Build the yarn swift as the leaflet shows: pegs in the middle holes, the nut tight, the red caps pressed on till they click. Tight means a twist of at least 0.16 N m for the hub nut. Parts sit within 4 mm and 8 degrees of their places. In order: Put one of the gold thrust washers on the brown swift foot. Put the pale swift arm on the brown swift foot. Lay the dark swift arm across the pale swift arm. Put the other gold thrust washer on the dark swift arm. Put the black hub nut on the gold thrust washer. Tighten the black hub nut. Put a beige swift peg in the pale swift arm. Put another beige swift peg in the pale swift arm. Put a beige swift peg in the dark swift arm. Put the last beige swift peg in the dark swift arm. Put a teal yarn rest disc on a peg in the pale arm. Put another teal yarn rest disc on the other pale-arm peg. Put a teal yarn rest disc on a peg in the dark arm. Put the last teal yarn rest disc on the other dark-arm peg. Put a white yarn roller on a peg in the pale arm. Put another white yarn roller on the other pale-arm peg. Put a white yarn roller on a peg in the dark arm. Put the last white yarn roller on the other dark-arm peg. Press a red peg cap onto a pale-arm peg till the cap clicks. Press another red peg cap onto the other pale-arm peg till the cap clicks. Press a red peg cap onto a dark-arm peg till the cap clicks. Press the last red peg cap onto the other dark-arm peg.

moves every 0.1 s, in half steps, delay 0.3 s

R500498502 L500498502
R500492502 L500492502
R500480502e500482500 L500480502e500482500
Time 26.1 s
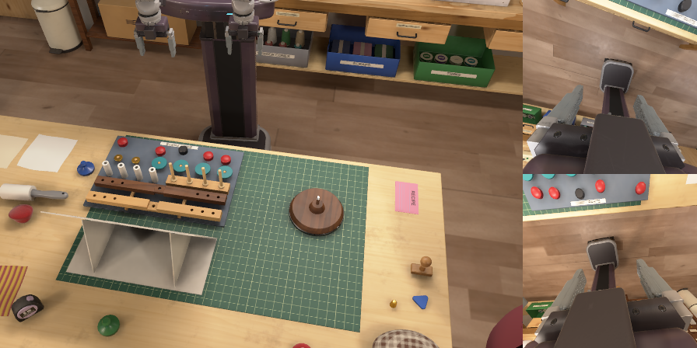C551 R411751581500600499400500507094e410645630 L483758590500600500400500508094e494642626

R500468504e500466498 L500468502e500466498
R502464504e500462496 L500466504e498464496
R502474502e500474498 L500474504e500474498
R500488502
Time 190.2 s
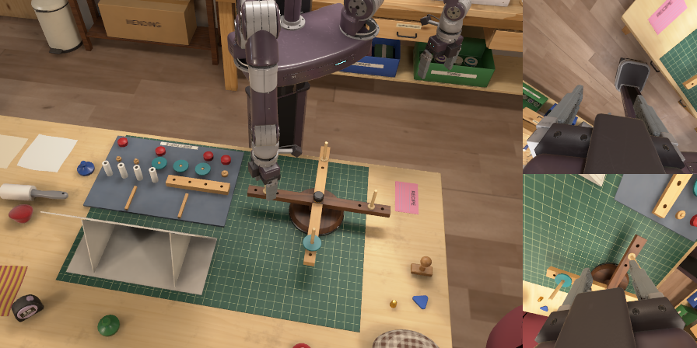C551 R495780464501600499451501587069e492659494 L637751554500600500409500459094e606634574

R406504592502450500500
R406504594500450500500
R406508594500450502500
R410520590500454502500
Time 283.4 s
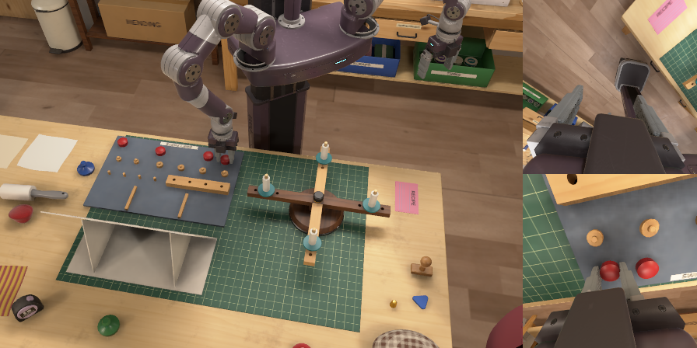C551 R465823523500600500402500517035e446702504 L637751555500600500409500459094e605635574

R500464502
R502446500500502500500
R504424496
R508410490500504500500
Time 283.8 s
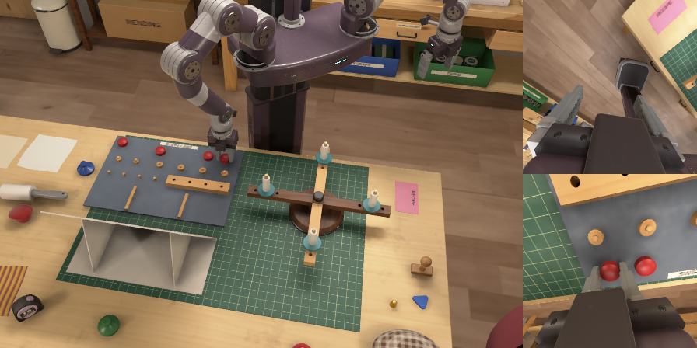C551 R465820523500600500401500517035e446699504 L637751554500600500409500459094e605635574

R517398480500512500500
R525394465500518500500
R537412449500526500500
R550434431500534498500
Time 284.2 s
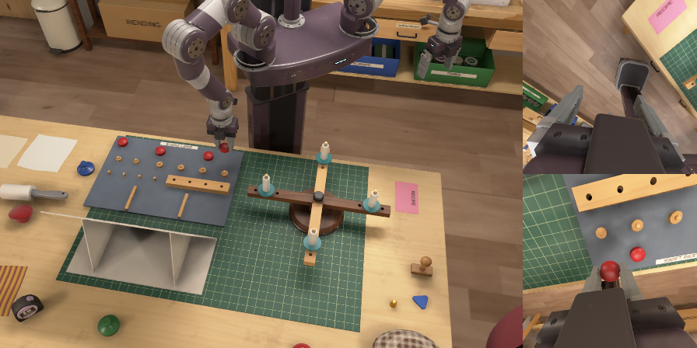C551 R466803521500600500402500520035e450683504 L637751555500600500409500459094e605635574

R560456416500540498500
R565470404500546498500
R567476400500548498500
R569478398500550498500e571482474 Le502500500
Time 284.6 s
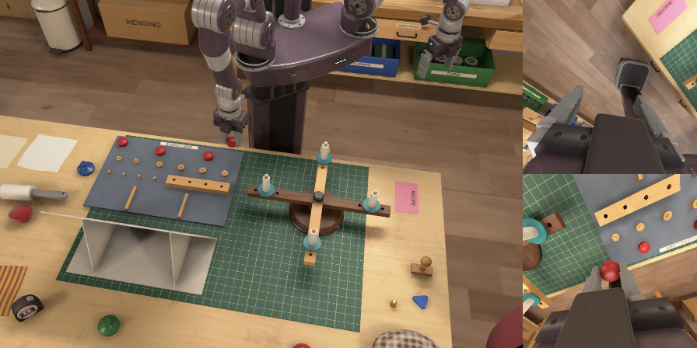C551 R475785508499600500409499541035e470660502 L637751555500600500409500459094e605635574

R569478398498550500500e561488468 Le500500500
R569476394498550500500
R571476392498550500500
R575478396498550500500
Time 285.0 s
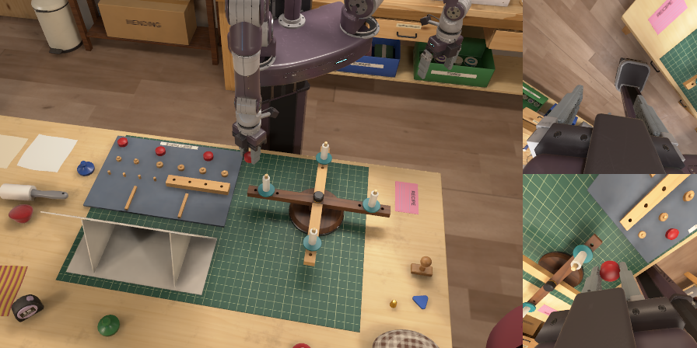C551 R491780487500600501429499571035e489654497 L637751555500600500409500459094e605635574

R573476398498550500500
R573476396498550498500
R573478396498550498500
R571478400498548500500
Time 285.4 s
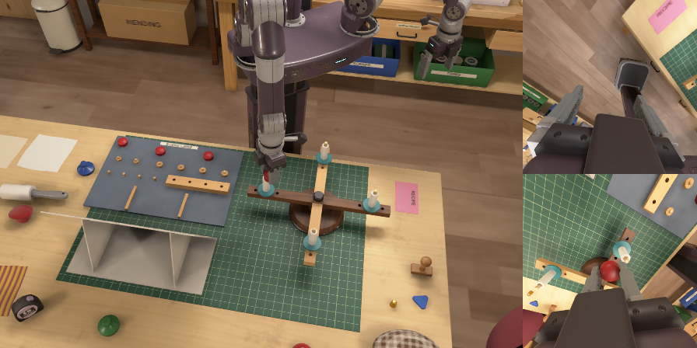C551 R506775464499600500460499592035e501654493 L637751554500600500409500459094e605635574

R562482410498544500500
R556490419498540498500
R546502433498534498500
R535514449498526500500
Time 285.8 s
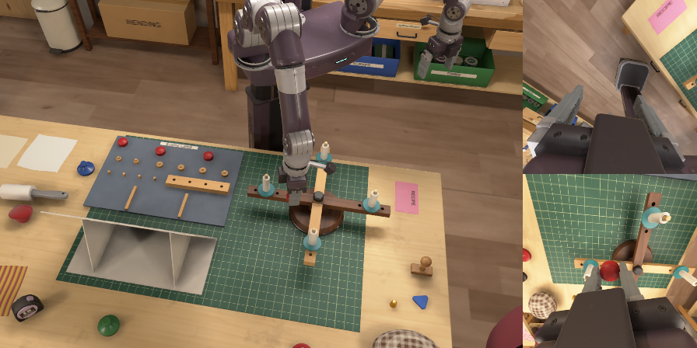C551 R521770442499600501495499600035e509660488 L637751554500600500409500459094e605635574

R521524471498514500500
R508530488498506500500
R502524500
R500514502
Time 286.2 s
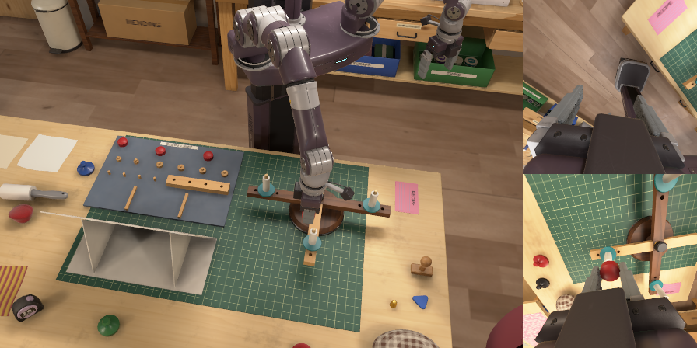C551 R530771429500600501517499599035e514671482 L637751554500600500409500459094e605635574

R498506502
hold
hold
hold
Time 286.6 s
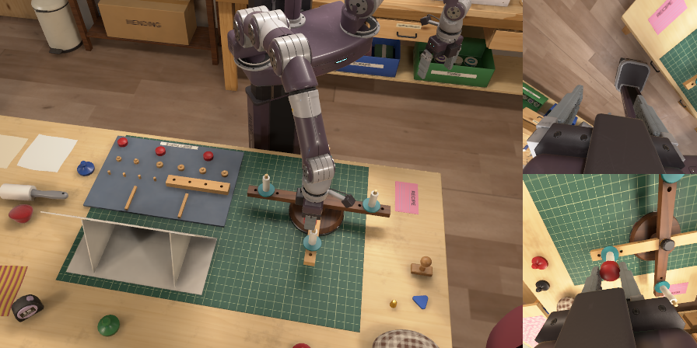C551 R531776428500600500518500598035e515676480 L637751554500600500409500459094e605635574

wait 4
R504502502
R510508500
R516516496
R518522494498500498500
R512520498
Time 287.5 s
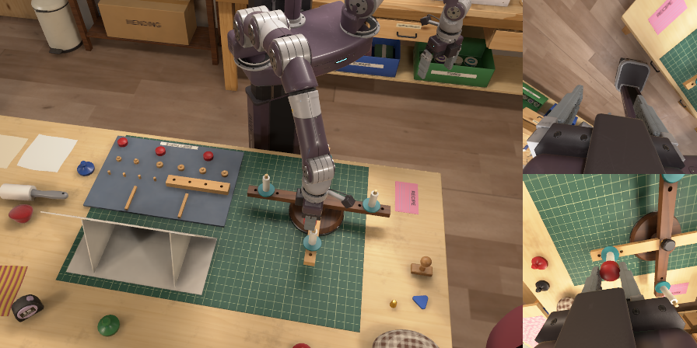C551 R531777428500600500518500598035e515676480 L637751554500600500409500459094e605635574

R504514502
R496514504
R492514506
R496514504
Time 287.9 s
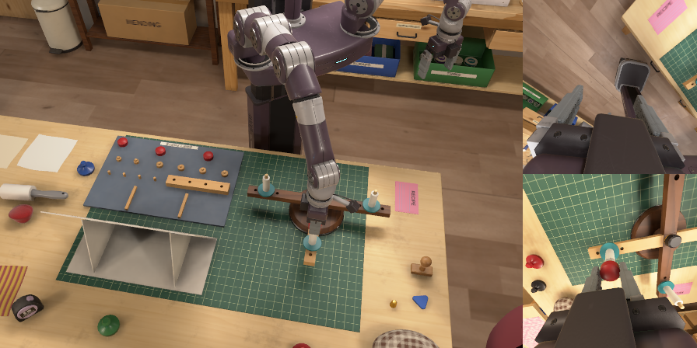C551 R535781427500600500518500598035e517681479 L638751554500600500409500459094e605635574

R500514502
hold
hold
hold
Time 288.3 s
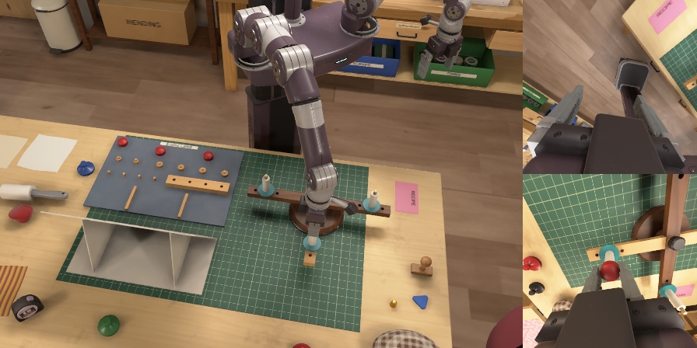C551 R534784428500600500519500598035e517683479 L637751555500600500409500459094e605635574

hold
R498500502
hold
hold
hold
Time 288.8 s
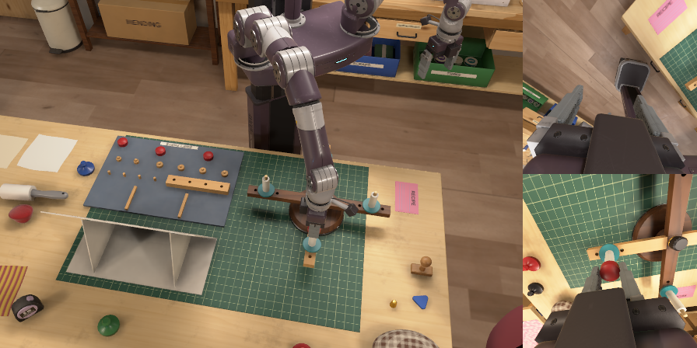C551 R534785428500600500518500598035e517683478 L637751554500600500409500459094e605635574

R500490502
R498480502
R494470502
R490462504
R486464504
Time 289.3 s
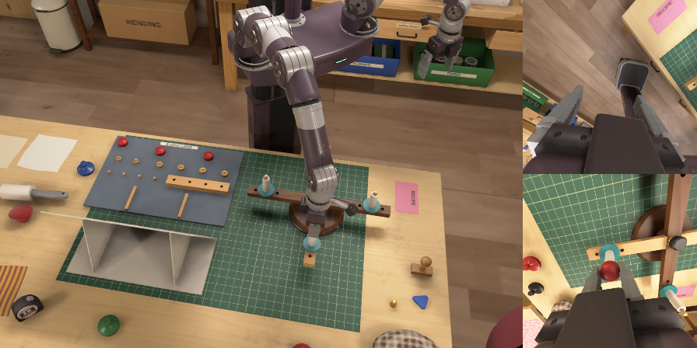C551 R534784428500600500518500598035e517683479 L637751554500600500409500459094e605635574

R484474506
R486484504
R490490502
hold
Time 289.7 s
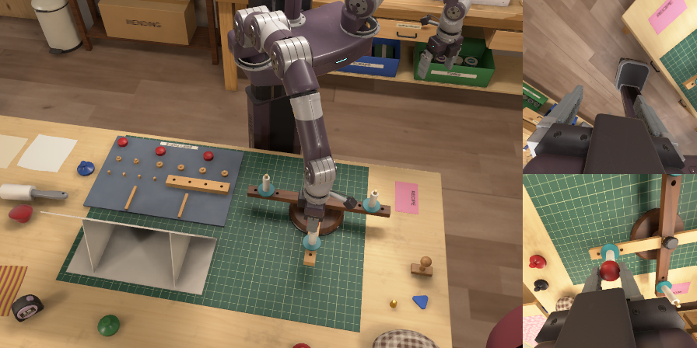C551 R532778428500600500518500598035e516677480 L637751555500600500409500459094e605635574

R498496502
hold
hold
hold
hold
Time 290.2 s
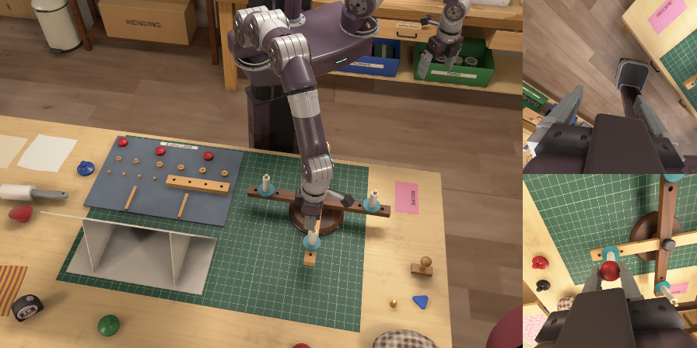C551 R531776428500600500518500598035e515675480 L637751554500600500409500459094e605635574

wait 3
R504504502
R510510500
R516518498
R518524496
R512522498
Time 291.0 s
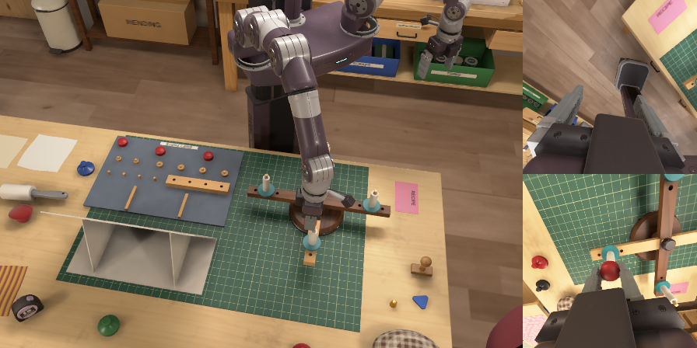C551 R531777428500600500518500598035e515676480 L637751554500600500409500459094e605635574

R504516502
R496514506500500500500
R492514506
R494514502
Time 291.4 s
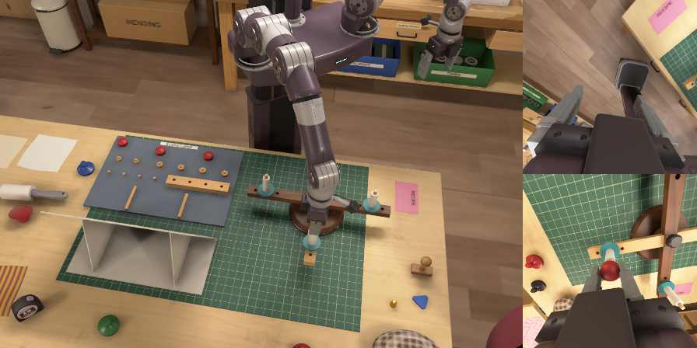C551 R535781427500600500518500598035e517681479 L638751554500600500409500459094e605635574

R500514500
hold
R500502502
hold
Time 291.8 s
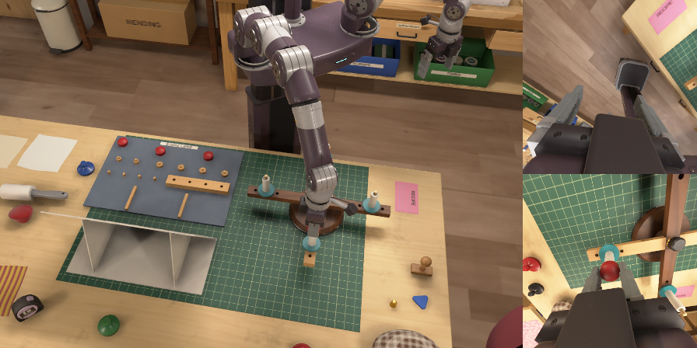C551 R534785428500600500519500598035e517683479 L637751555500600500409500459094e605635574

hold
hold
hold
hold
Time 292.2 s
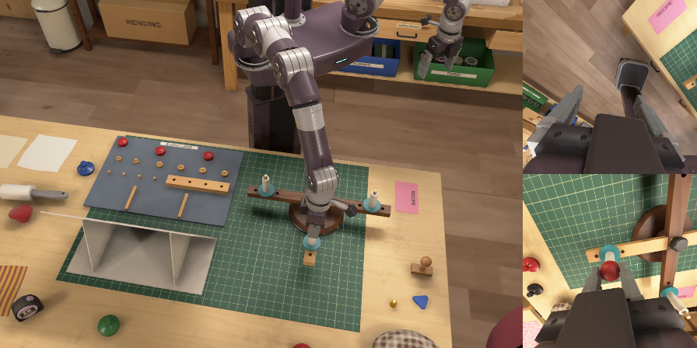C551 R534786428500600500518500598035e517684478 L637751554500600500409500459094e605635574

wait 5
R498504500504500500500
R498510496508500498500
R498516494510500498500
R496518494508500498500
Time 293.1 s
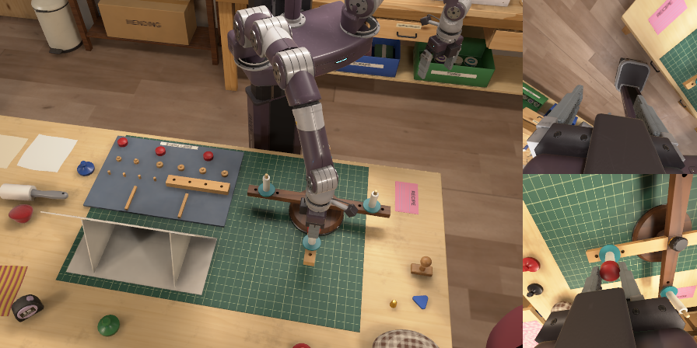C551 R534786428500600500518500598035e517684478 L637751554500600500409500459094e605635574

R496520496506500498500
R496522500506500498500
R498524502
R498528504
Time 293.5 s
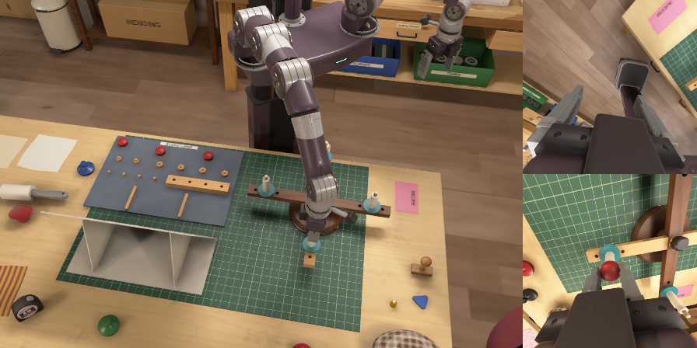C551 R534789426501600507518493598035e516693476 L637751554500600500409500459094e605635574

R498526504
R496522504
R496520504
R496518506
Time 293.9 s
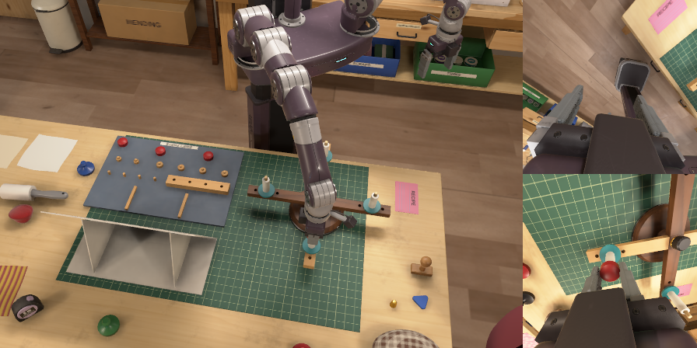C551 R534790425502600509518491598036e516696475 L637751555500600500409500459094e605635574

R496510506
R498502506
R498492508498500502500
R498486510492500502500
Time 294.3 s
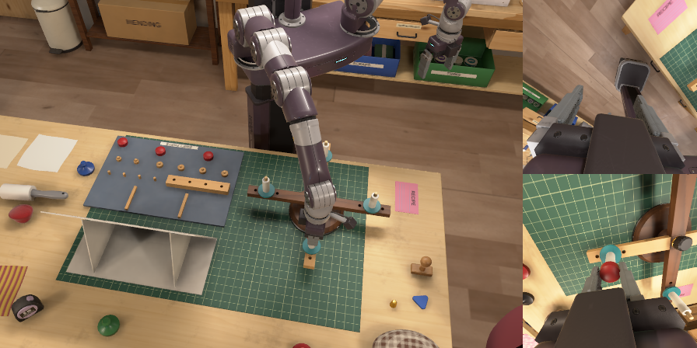C551 R534791425502600509518491598035e516696475 L638751555500600500409500459094e605635574

R498482514490500502500
R500478514490500502500
R500478512494500502500
R500480508498500502500
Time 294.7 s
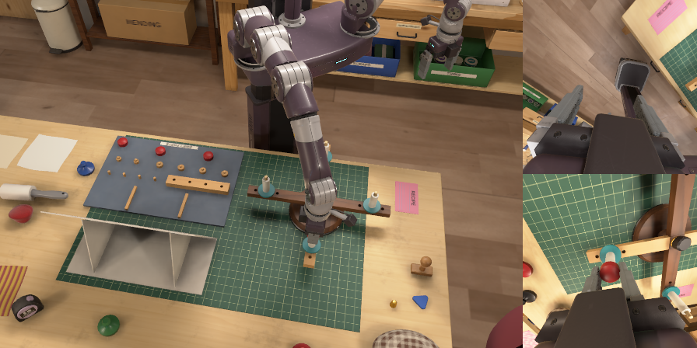C551 R534789426501600506518494598035e517691476 L638751554500600500409500459094e605635574

R500486504
R500492504
hold
hold
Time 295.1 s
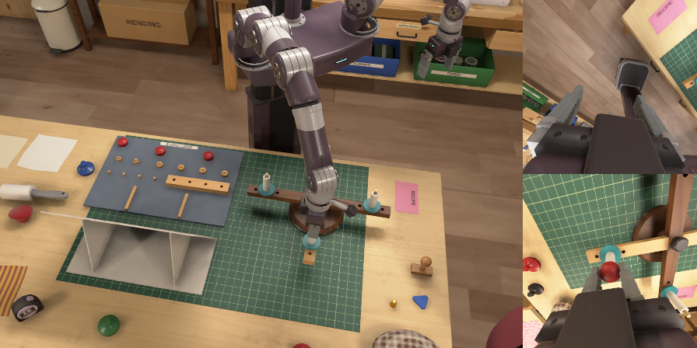C551 R534785428500600500518500598035e517684479 L637751555500600500409500459094e605635574

hold
R498500504
R498504504
R500506504
R500506504500500500517
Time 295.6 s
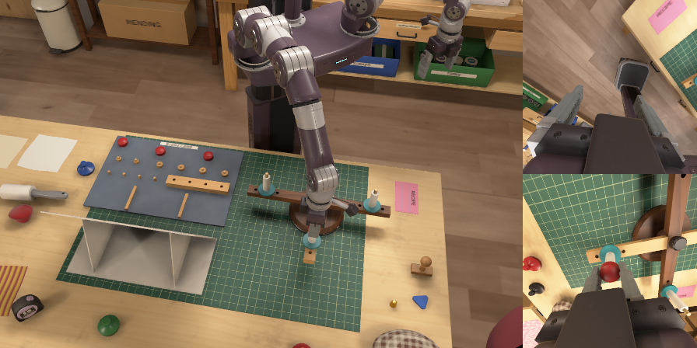C551 R534784428500600500519500598035e517683479 L637751554500600500409500459094e605635574

R500504504
hold
hold
R498496502
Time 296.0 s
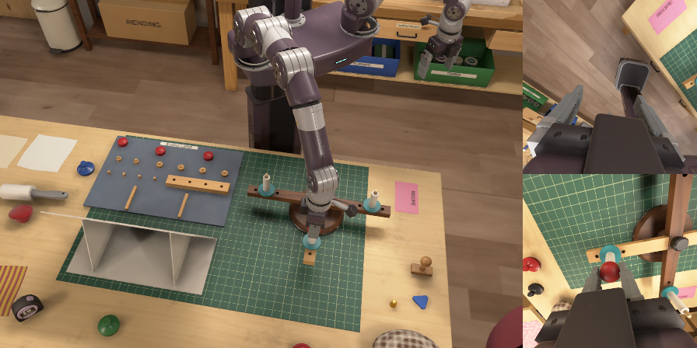C551 R534786428499600500519501598051e518684478 L637751554500600500409500459094e605635574

R498490502
R496480502
R490466512500496498500
R481456524500490498500
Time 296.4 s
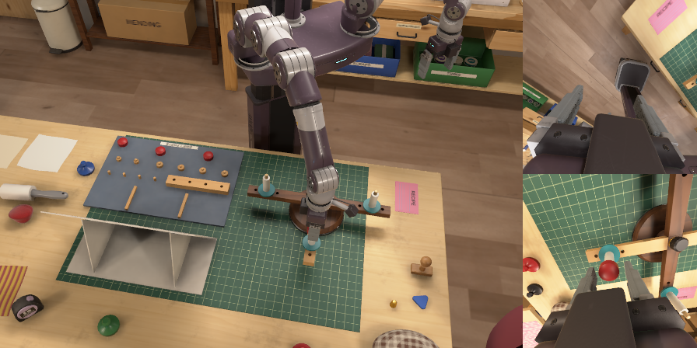C551 R534786428500600500519500598052e518684478 L637751555500600500409500459094e605635574

R463460545500480500500
R444472565500472500500
R428486584502464500500
R419498596502458500500
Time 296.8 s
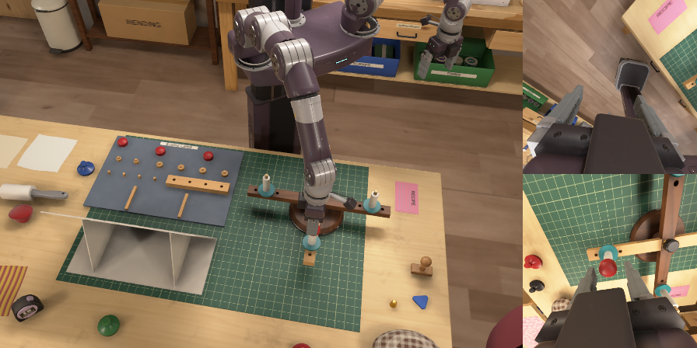C551 R531779431500600499513500599052e515673482 L638751554500600500409500459094e605635574

R415504602502454500500
R413506602502454500500
R413506602502454502500e454466517 Le498500500
R413506604502454502500
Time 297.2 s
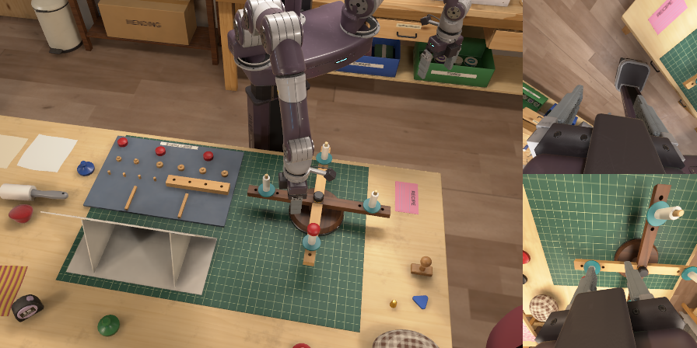C551 R518777446501600499489501599052e508663487 L637751555500600500409500459094e605635574

R413506604502454500500
R413506604502454500500
R415506604502454500500
R415506604502454500497
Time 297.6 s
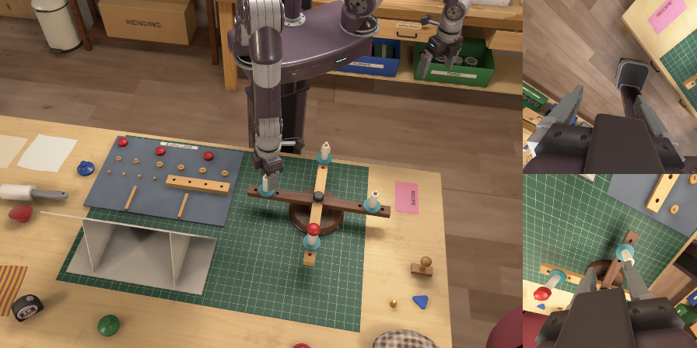C551 R500778468500600499457501590052e498655491 L637751554500600500409500459094e605635574

R417506602502454500500
R417504600500454500500
R415504600500456500500
R419510602502456502500
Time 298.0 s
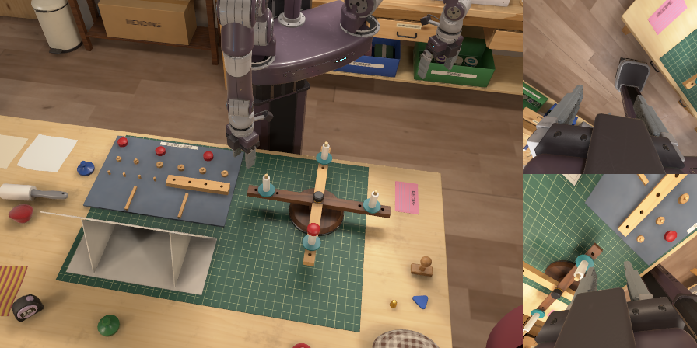C551 R481780490500600499429501570049e482654496 L637751554500600500409500459094e605635574

R421522594502456502500
R430538582500462502500
R446562565500470504500
R463578547502478504500
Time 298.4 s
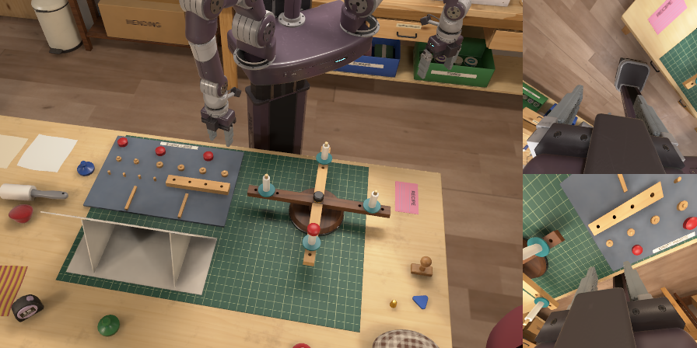C551 R463782511501600499409502542049e461655510 L637751555500600500409500459094e605635574

R477578527504488504500
R488566514502494502500
R496554506
R500540502
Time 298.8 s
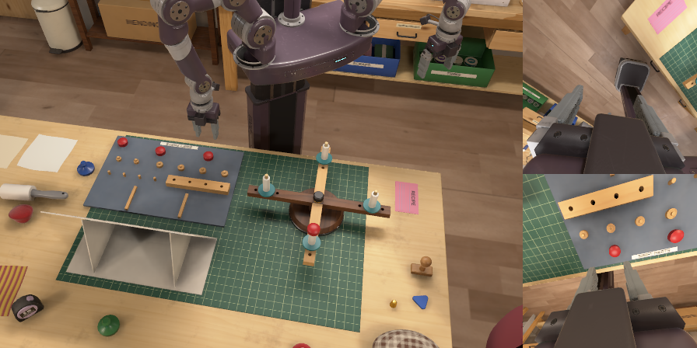C551 R451794526501600499402502520049e441668521 L637751555500600500409500459094e605635574

R500526500
R502516500
hold
hold
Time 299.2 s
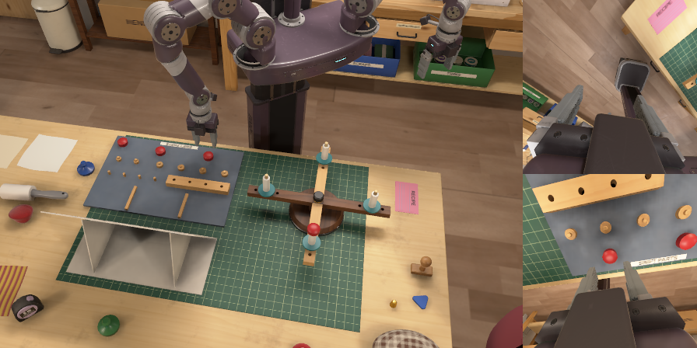C551 R449807527501600500401501517049e436682520 L637751555500600500409500459094e605635574

R500498502
hold
hold
Re469512479
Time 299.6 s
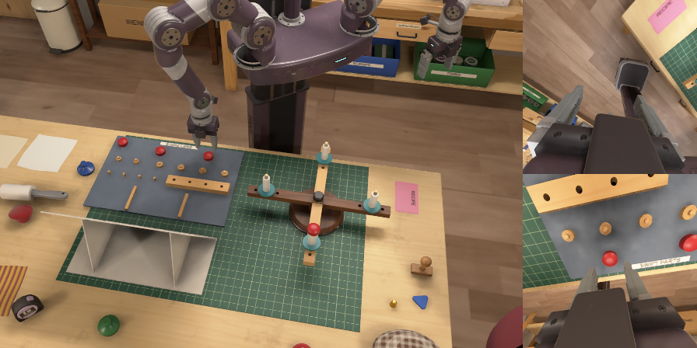C551 R449809527500600500401500517049e435684520 L637751555500600500409500459094e605635574

Re469512479
hold
R502500500
Re469512477
hold
Re469512479
Re469510479
Re469512479
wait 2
R502508500
R502518500
R500534500
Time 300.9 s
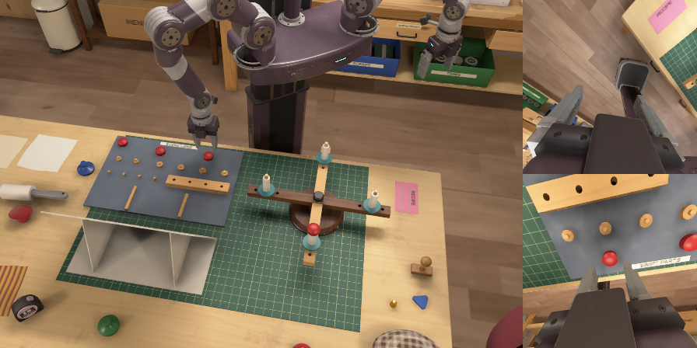C551 R449809527500600500402500517049e435684520 L637751555500600500409500459094e605635574

R498544500
R500544502
R500536502500500502500
R500524500
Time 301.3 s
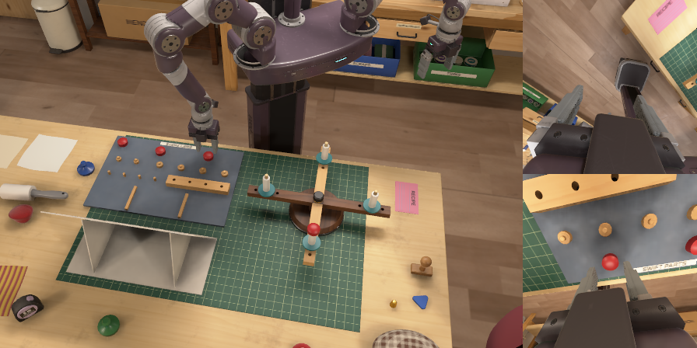C551 R449815527501600500402501517049e434689519 L637751555500600500409500459094e605635574

R502514500500500500460
R502506502500500500460
R500500502500500500465
hold
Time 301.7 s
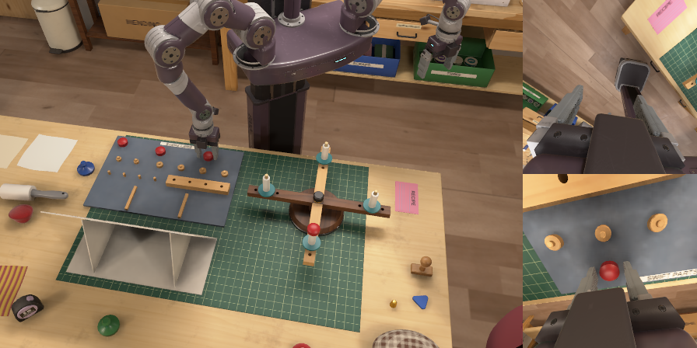C551 R449822527500600500401500517047e433697518 L637751555500600500409500459094e605635574

R500498500
R500492500
R502482500
R508466494500504500500
R514454484500508500500
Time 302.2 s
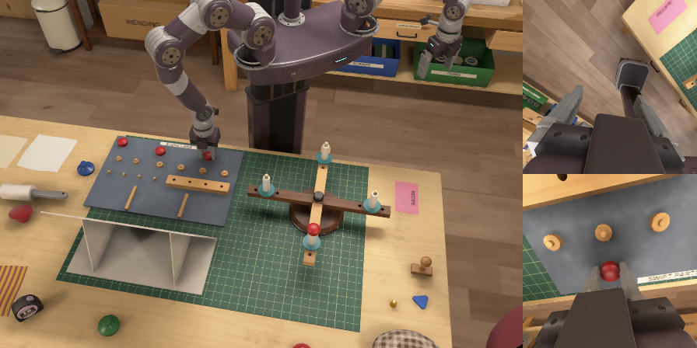C551 R449822527500600500401500517035e433698518 L637751555500600500409500459094e605635574

R529450467500516500500
R545450449500524500500
R560452432500532500500
R572454420500538500500
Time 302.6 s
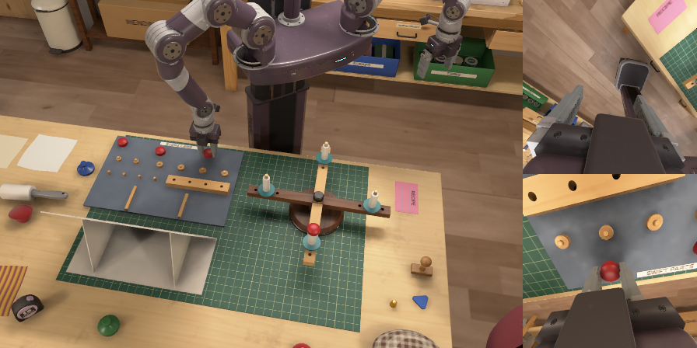C551 R451815525500600500402500522035e438689513 L637751555500600500409500459094e605635574

R580454418498544498500
R588454422498546498500
R592452432498548498500
R597448445498550498500
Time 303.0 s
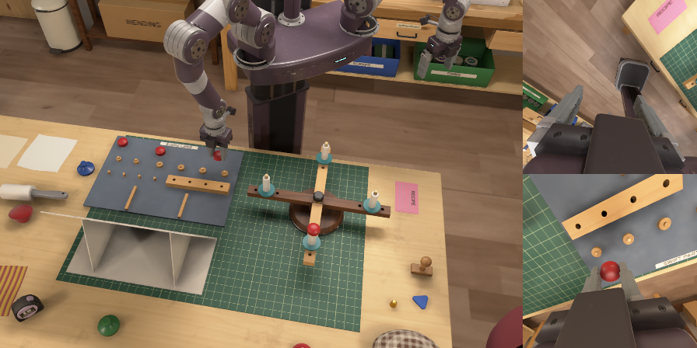C551 R462806512499600501409498542035e455680499 L637751554500600500409500459094e605635574

R605446457498552498500
R609446471500552498500
R612446487500552498500
R612448503500552498500e597450535 Le498500500
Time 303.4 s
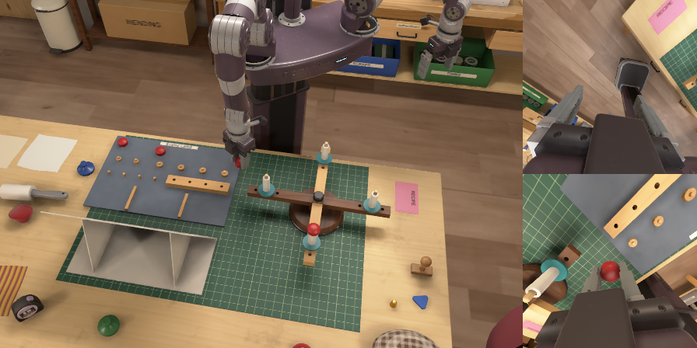C551 R485794495498600500434499575035e489665492 L637751554500600500409500459094e605635574

R610448517500552498500e591452542 Le498500500
R607450529500548498500
R607452539500546498500
R603454543500542498500
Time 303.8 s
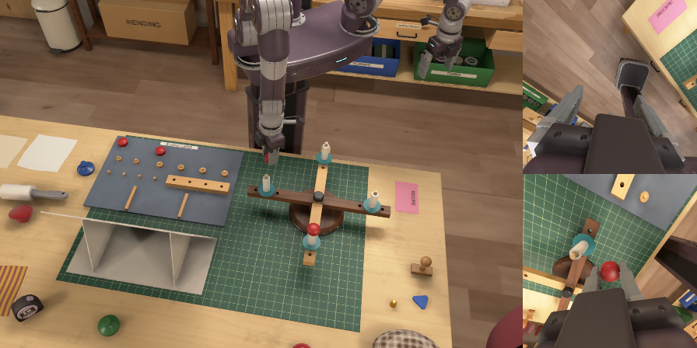C551 R507784493499600500463500593035e507657497 L637751554500600500409500459094e605635574

R593460542500538498500e552468569
R581470538502532500500e532480569 Le502500500
R563484530500526500500
R545502527500520498500
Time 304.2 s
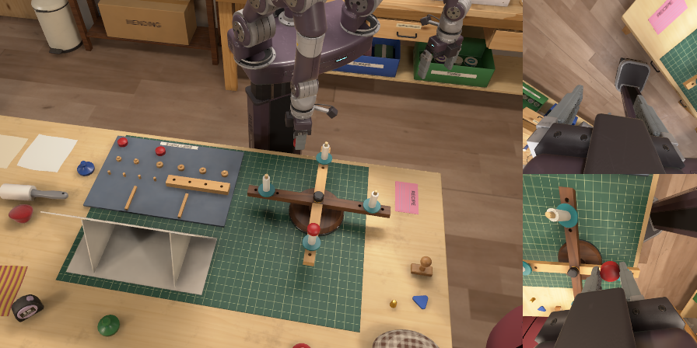C551 R530775501499600499496501600035e526648508 L638751554500600500409500459094e605635574

R526518517500512498500
R512526508500506500500
R504522502
R500514500
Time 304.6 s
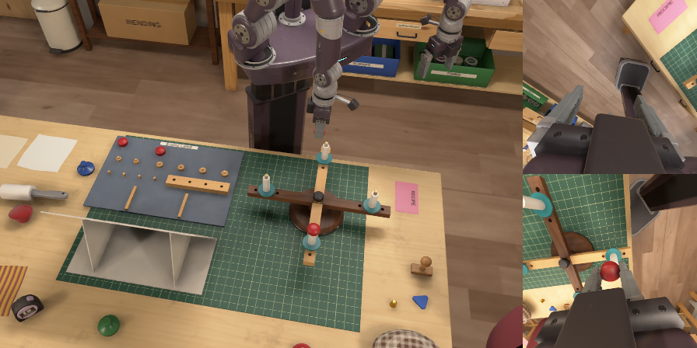C551 R545772509500600500517500599035e534648518 L638751555500600500409500459094e605635574

hold
R496500502
hold
hold
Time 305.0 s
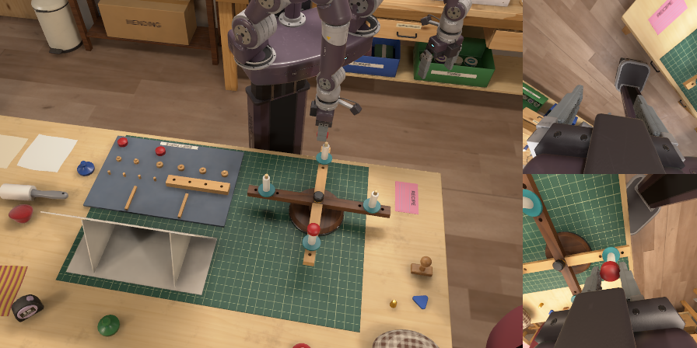C551 R546776509500600500519500598035e537651517 L638751554500600500409500459094e605635574

hold
hold
hold
R496498502
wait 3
